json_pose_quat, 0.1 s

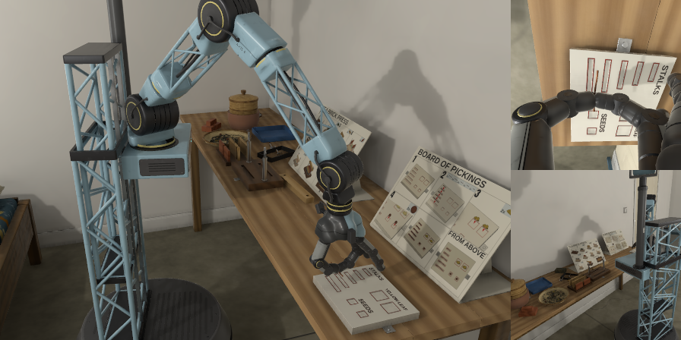R 561 -519 846, 7 3 -100, 96 25 8, 0, tips 0 -11 158, 30 105 171, 0 5 160, -30 105 171. Base. Camera 249 -1472 1520, 9 92 -38, 100 -10 1
{"arm": {"position": [0.561, -0.519, 0.846], "rotation": [0.018, 0.611, 0.791, 0.036], "gripper": 0.000, "thumb": [0.000, -0.011, 0.158], "index": [0.030, 0.105, 0.171], "middle": [0.000, 0.005, 0.160], "ring": [-0.030, 0.105, 0.171]}, "base": [0.000, 0.000, 0.000]}

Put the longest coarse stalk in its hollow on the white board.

{"arm": {"thumb": [0.000, -0.010, 0.157], "middle": [0.000, 0.001, 0.157]}}
